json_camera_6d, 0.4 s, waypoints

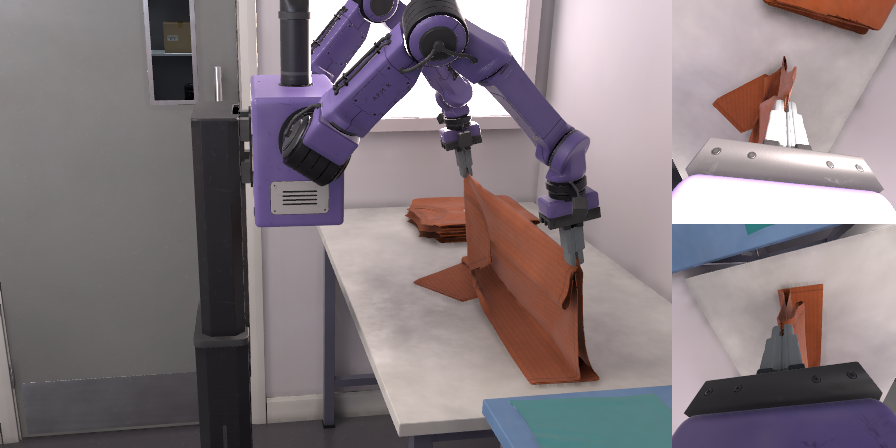R 435 59 1391, 20 92 34, -97 24 -7, 4. L 338 -137 1981, 21 91 35, 97 -25 7, 4. Base. Camera 744, 1 -95 -31
{"right": {"position": [0.435, 0.059, 1.391], "rotation": [0.146, 0.320, -0.936, -0.968, 0.240, -0.070], "gripper": 0.004}, "left": {"position": [0.338, -0.137, 1.981], "rotation": [-0.152, -0.325, 0.933, 0.967, -0.246, 0.072], "gripper": 0.004}, "base": [0.000, 0.000, 0.000]}

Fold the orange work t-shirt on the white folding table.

{"right": {"position": [0.398, 0.093, 1.396], "rotation": [0.147, 0.316, -0.937, -0.955, 0.293, -0.051], "gripper": 0.000}, "left": {"position": [0.303, -0.104, 1.987], "rotation": [-0.152, -0.322, 0.934, 0.954, -0.295, 0.054], "gripper": 0.001}, "base": [0.000, 0.000, 0.000]}
